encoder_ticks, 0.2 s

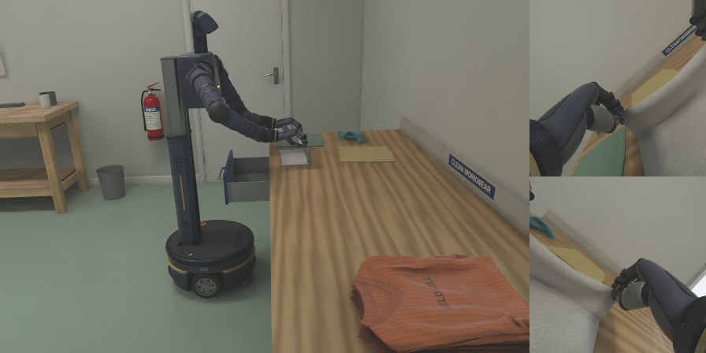R joints 46 61 -92 109 -47 -52 117, 560 -255 897, 69 4 -72, 72 11 69, 0, tips 16 44 122, 20 58 125, 4 57 125, -13 53 122, -28 54 109. L joints 24 12 -67 97 -50 -67 74, 545 -29 896, 69 3 -72, -72 10 -69, 0, tips 17 -45 122, 20 -60 126, 4 -56 124, -13 -53 121, -28 -55 109. Torso joints 749. Base. Camera 479 -2319 1490, -5 94 -34, 100 4 -4
2575,2745,1004,3289,1509,1451,3375,0,16,44,122,20,58,125,4,57,125,-13,53,122,-28,54,109,2321,2185,1284,3157,1476,1288,2895,0,17,-45,122,20,-60,126,4,-56,124,-13,-53,121,-28,-55,109,749,0,0,2048

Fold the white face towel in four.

2534,2740,1003,3279,1426,1413,3423,0,17,52,118,20,50,122,4,53,123,-13,52,122,-28,55,109,2298,2188,1263,3145,1403,1287,2939,0,16,-53,119,21,-51,122,4,-53,123,-13,-53,121,-28,-55,109,749,0,0,2048
